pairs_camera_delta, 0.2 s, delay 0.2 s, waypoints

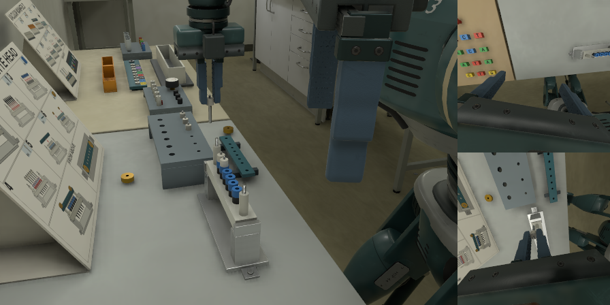R -34 -100 748, 0 89 46, 96 -12 24, 13. L 72 -22 300, 0 89 45, 7 -45 89, 110. Base. Camera 458, 0 -89 -46

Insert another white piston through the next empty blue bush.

R: position x=+27 y=+46 z=-70 rotation rx=-0.3 ry=-0.4 rz=-0.5 grip=-13 | L: position x=+0 y=+0 z=+0 rotation rx=+0.1 ry=+0.0 rz=+0.0 | base forward=+0 left=+0 turn_left=+0.0
